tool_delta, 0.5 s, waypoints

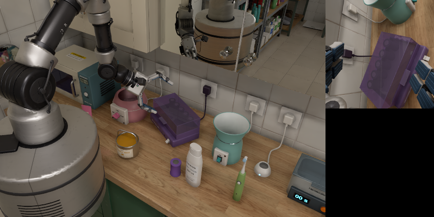R 3 697 1019, 80 59 10, -50 75 -44, 120. Camera 924, 0 60 80, 100 0 0

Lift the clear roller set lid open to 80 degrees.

R447529513504467518500
